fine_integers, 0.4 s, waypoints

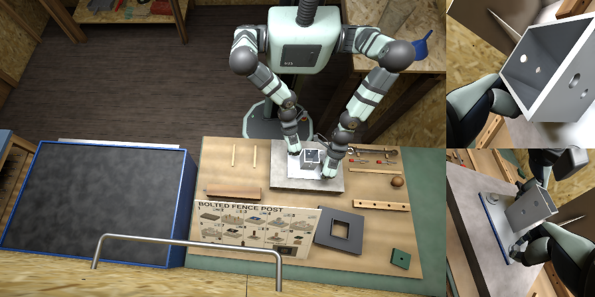R 455 5 93, -1 -1 -100, 92 40 -1, 4, tips 13 29 104, 13 53 105, 6 36 56, -8 34 50. L 551 125 93, -1 0 -100, -99 16 1, 4, tips 13 -28 104, 14 -52 105, 5 -36 58, -8 -34 51. Base. Camera 889 -162 1136, -38 -12 -92, -10 99 -9
45509,524,9261,-17169,-26255,144,379,1269,2853,10412,1306,5343,10475,560,3641,5552,-803,3426,5005,55126,12461,9285,20297,-23939,-122,394,1253,-2756,10426,1350,-5190,10492,530,-3628,5777,-820,-3428,5126,0,0,0

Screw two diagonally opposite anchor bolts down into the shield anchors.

45832,613,9301,-26412,-17084,56,0,1311,4016,10013,1476,4238,10152,561,3738,5284,-802,3523,4787,55187,12610,9308,8821,-30076,-21,0,1504,-4518,9764,1579,-3676,9909,530,-3628,5477,-819,-3529,4786,5,-5,-8
